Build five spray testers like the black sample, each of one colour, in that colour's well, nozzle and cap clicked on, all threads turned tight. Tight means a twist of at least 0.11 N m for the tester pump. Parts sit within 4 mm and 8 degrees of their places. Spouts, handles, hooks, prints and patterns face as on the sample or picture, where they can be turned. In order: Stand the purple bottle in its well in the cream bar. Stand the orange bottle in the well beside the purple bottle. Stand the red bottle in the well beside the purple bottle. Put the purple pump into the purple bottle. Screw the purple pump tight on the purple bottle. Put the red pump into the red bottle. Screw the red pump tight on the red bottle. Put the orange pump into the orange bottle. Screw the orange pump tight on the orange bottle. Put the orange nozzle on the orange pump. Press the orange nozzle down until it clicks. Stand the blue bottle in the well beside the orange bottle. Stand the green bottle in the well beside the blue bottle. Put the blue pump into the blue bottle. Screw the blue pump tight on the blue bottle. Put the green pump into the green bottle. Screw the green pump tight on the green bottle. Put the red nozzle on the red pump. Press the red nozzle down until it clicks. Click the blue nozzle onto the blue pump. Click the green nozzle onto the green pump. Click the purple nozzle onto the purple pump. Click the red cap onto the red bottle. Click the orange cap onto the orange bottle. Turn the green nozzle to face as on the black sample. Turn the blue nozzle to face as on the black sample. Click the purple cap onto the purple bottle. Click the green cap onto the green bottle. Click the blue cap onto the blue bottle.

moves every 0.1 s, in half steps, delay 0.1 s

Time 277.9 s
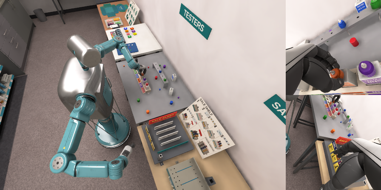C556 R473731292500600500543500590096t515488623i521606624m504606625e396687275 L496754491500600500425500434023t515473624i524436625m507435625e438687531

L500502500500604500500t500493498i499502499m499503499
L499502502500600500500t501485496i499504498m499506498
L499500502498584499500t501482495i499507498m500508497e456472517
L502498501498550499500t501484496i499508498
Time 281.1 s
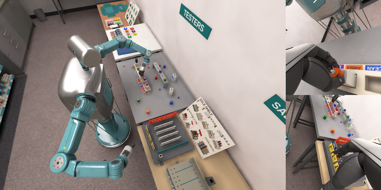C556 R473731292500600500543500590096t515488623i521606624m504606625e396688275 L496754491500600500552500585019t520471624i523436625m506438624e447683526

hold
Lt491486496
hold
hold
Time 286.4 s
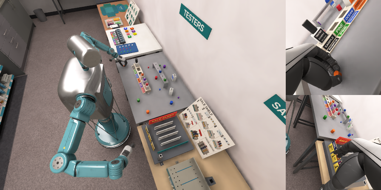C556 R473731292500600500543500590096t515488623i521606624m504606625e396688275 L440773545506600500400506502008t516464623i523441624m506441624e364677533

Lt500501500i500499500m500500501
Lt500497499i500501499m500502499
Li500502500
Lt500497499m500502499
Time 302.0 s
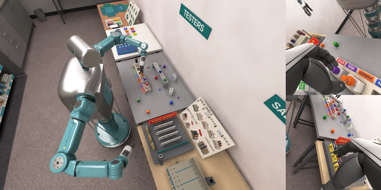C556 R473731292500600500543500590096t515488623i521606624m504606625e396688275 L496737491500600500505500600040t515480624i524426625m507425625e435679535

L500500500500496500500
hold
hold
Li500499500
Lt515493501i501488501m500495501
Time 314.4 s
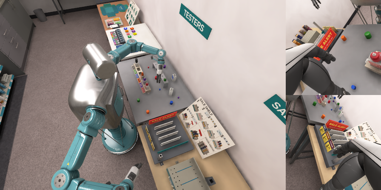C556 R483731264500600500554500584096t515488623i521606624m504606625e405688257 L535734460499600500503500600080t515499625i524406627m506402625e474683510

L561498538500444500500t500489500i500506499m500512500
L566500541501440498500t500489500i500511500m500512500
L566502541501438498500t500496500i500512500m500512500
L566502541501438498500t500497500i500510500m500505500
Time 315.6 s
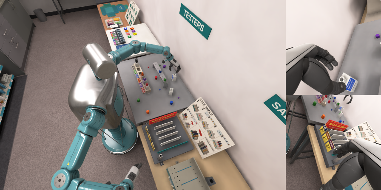C556 R483731264500600500554500584096t515488623i521606624m504606625e405688257 L575739486499600499404500527044t515483625i524424625m506424625e482682505

L524536515503462499500
L510530506501474498500
L503516502501488498500
hold
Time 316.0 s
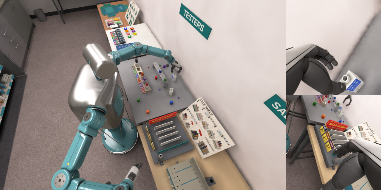C556 R483731264500600500554500584096t515488623i521606624m504606625e405688257 L580746489500600499400500503045t515483625i524423625m506423625e486684501

hold
hold
L500512500t500494499i500505500m500504500
L500524500500498500500
L500532500t500494500m500504500
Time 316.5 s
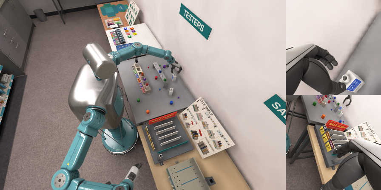C556 R483731264500600500554500584096t515488623i521606624m504606625e405688257 L580746489500600500400500503045t515483625i524423625m506423625e486685501

L500534500i500504500m500504500
L499532497t500497500i500504500m500504500
L501524498t500496500i500504500m500504500
L500516500t500496500i500504500m500504500
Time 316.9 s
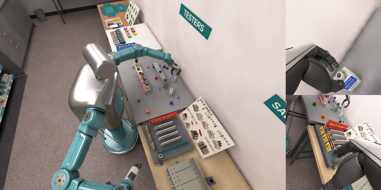C556 R483731264500600500554500584096t515488623i521606624m504606625e405688257 L580754489500600500400500502032t515476624i524430625m506429625e487688499

L500510500t500496500i500504500m500504500
Lt500496500i500504500m500504500
Lt500496500i500504500m500504500
L500500500t500496500i500504500m500504500
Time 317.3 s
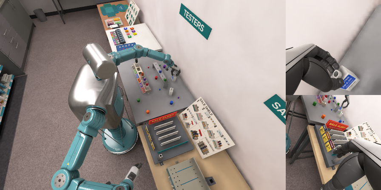C556 R483731264500600500554500584096t515488623i521606624m504606625e405688257 L580756489500600500400500502023t515472624i524435625m506434625e487689499

Lt500496500i500505500m500504500
Lt500496500i500505500m500504500
Lt500496500i500505500m500504500
Lt500501500i500501500m500504500
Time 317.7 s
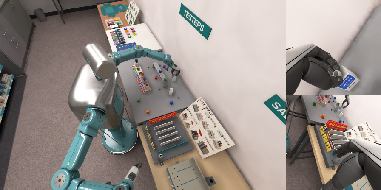C556 R483731264500600500554500584096t515488623i521606624m504606625e405688257 L580756489500600500400500502014t515468625i524440625m506438625e487689499

Lt500496498i500502499m500501499
Lt501489496i499504498m500503498
Lt502482494i499507497m500505497
Li498508497m500506497
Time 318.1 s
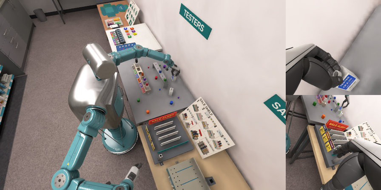C556 R483731264500600500554500584096t515488623i521606624m504606625e405688257 L580756489500600500400500502012t515467624i524441625m506440625e487689499

hold
Lt501485495m500507497
hold
hold
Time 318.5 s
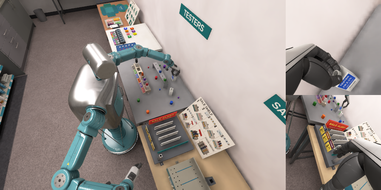C556 R483731264500600500554500584096t515488623i521606624m504606625e405688257 L580756489500600500400500502010t516465624i524441625m506440624e487689499

L500478500
L499454502e494472513
L494428506500498500500
L484414511500496500500
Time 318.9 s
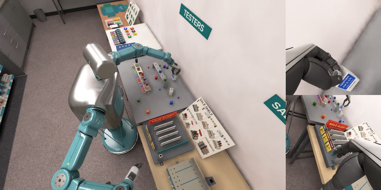C556 R483731264500600500554500584096t515488623i521606624m504606625e405688257 L580750489500600500400500502010t516465624i524441625m506440624e486687500

L467408522500496500500
L450412535
L433426547500498500500
L420440552500496500500
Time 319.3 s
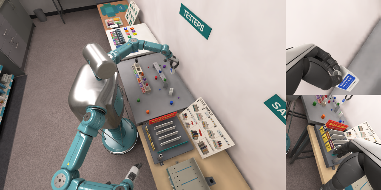C556 R483731264500600500554500584096t515488623i521606624m504606625e405688257 L574733493500600500400500499010t516465624i524441625m506440624e478679508

L409460551499496502500
L402472547499496502500
L395484543
L392490536500498500500
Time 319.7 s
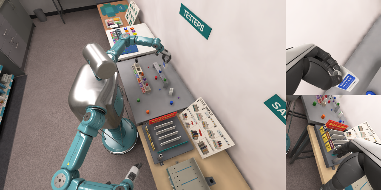C556 R483731264500600500554500584096t515488623i521606624m504606625e405688257 L552723505501600500400501496010t516465624i524441625m506440624e459675518

L390498525500496500500
L386504516499496502500
L387508507497496501500e388490501
L388514501e385494492
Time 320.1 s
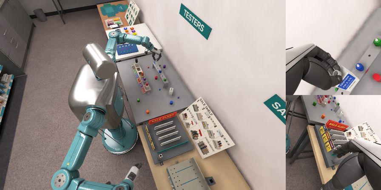C556 R483731264500600500554500584096t515488623i521606624m504606625e405688257 L531722510501600501400501494010t516465624i524441625m506440624e435671523

L389522496499498502500e390492483
L389528492499496502500e398486474
L396540489e404486468
L406554488500496500500e420490466
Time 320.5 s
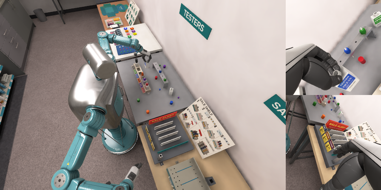C556 R483731264500600500554500584096t515488623i521606624m504606625e405688257 L505728509502600500400502491010t516465624i524441625m506440624e412669519

L428564490e443498474
L452568494499498502500e471506486
L476560497e492512497
L491546499
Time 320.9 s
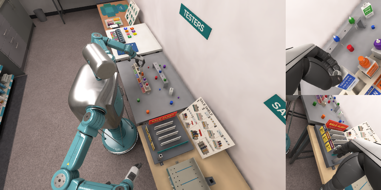C556 R483731264500600500554500584096t515488623i521606624m504606625e405688257 L492740507502600500401502489010t516465624i524441625m506440624e399669514

L497524501
hold
L500500500
hold
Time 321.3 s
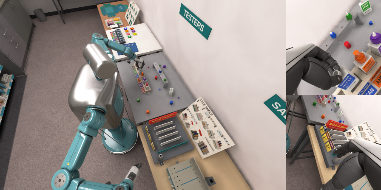C556 R483731264500600500554500584096t515488623i521606624m504606625e405688257 L490746507501600500401501489010t516465624i524441625m506440624e399670514

hold
L500502500
L500506500498498499500
L500514500
L500522500
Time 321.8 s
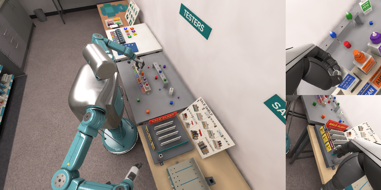C556 R483731264500600500554500584096t515488623i521606624m504606625e405688257 L490747507501600499401501488010t516465624i524441625m506440624e399671514

L500524500501502498500
L502524501
L500520500500500500500
L500516500
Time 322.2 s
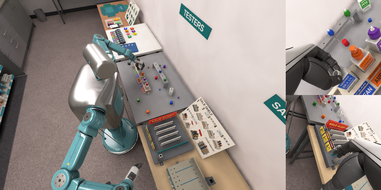C556 R483731264500600500554500584096t515488623i521606624m504606625e405688257 L490752507502600499401502489010t516465624i524441625m506440624e400673515

L500512500
L500510500
hold
L500502500
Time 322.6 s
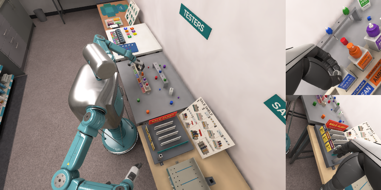C556 R483731264500600500554500584096t515488623i521606624m504606625e405688257 L490754507502600499401502489010t516465624i524441625m506440624e401674515

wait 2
Lt500493498i500504499m500503499
L500498500t501500500i500501500m500501500
L500496500t500501500i500499500m500499500
L500494500t500501500i499498500m500498500
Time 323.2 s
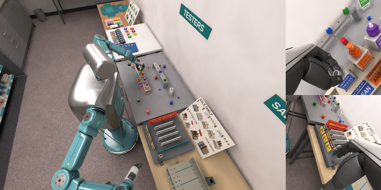C556 R483731264500600500554500584096t515488623i521606624m504606625e405688257 L490754507502600499401502489011t516466624i524440625m506440625e401674515

L500484500500504500500t500501500i500497500m500497500
L501470498502510501500t500502500i500497500m500497500
L501450494502514501500t500509500i500491500m500491500e499464497
L504436486500518500500t499511500i500489500m500490500e499460494
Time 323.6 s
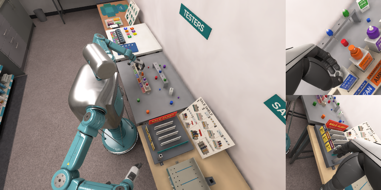C556 R483731264500600500554500584096t515488623i521606624m504606625e405688257 L490751507502600500400502492016t516468624i524437625m506437625e401671515

L510434469499522502500e501466498
L516444451501524503500
L520464442502522501500t500502500
L520486442500518500500
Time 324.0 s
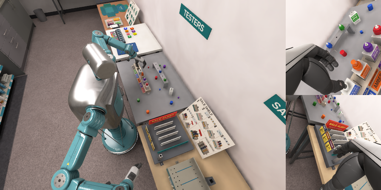C556 R483731264500600500554500584096t515488623i521606624m504606625e405687257 L492738501500600500400500507037t515478624i524427625m507427625e402664515

L516502456500514500500
L511512471500510500500
L504510486
L500504496
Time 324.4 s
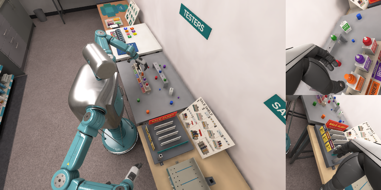C556 R483731264500600500554500584096t515488623i521606624m504606625e405688257 L496737491500600501402500518038t515479624i524427625m507427625e407665517

hold
hold
L500512500499502502500t500495500i500506500m500505500
L500524500t500489500i500511500m500511500
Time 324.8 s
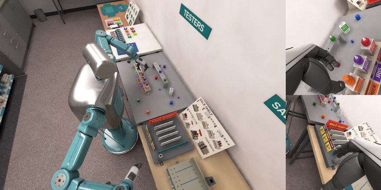C556 R483731264500600500554500584096t515488623i521606624m504606625e405688257 L496738491500600500402500519038t515479624i524427625m507427625e408665517

L500532500t500488500i500512500m500511500
L500534500t500498500i500501500m500501500
L500530500t501494498i499503499m500502499
L500524500t500498500i500503500m500503500
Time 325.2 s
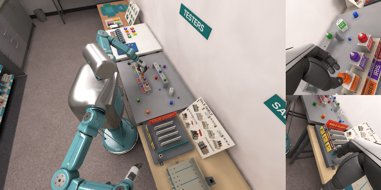C556 R483731264500600500554500584096t515488623i521606624m504606625e405688257 L496744491500600500402500520019t515470624i524436626m507435625e410666518

L500516500t500497500i500504500m500503500
L500510500t500494499i500505499m500504499
Lt500499500i500501500m500501500
Lt500497499i500502499m500502499
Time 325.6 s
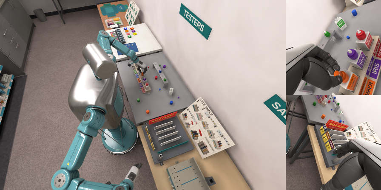C556 R483731264500600500554500584096t515488623i521606624m504606625e405688257 L496748491500600500402500520010t515465623i524441625m507439624e412667519

Lt501493498i499504499m500504499
Lt501495498i499504499m500503499
Lt500497499i500502500m500502500
Lt500496499i500503499
Lt500494499m499502499
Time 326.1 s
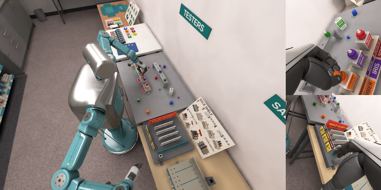C556 R483731264500600500554500584096t515488623i521606624m504606625e405688257 L496748491500600500402500520009t515464623i523441625m507441624e412667519

Lt500495499
hold
hold
Lt501496499
hold
Lm501502500
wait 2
L500500500500510500500t500492498i499505499m500504499e500498500
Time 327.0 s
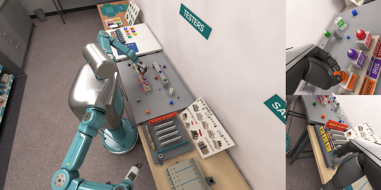C556 R483731264500600500554500584096t515488623i521606624m504606625e405688257 L496748491500600500402500520008t515464623i524442625m507441625e412667519

L499502502500522500500t501488496i499507498m499506497e506490501
L499502502500534500500t501487496
L500502500500542500500t501489496m499505498
L502502501500544500500t500491497
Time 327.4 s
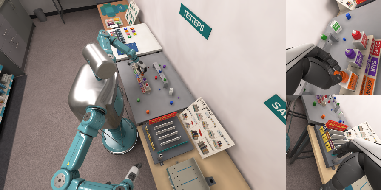C556 R483731264500600500554500584096t515488623i521606624m504606625e405688257 L496748491500600500406500534006t516463623i524442625m506442624e414665519

L502500501500540500500t500489496i498507498
L500500500500532500500t499487496i498508498m500505498
L501500498500524500500t499485495i498509497
L501502498500514500500t498485495
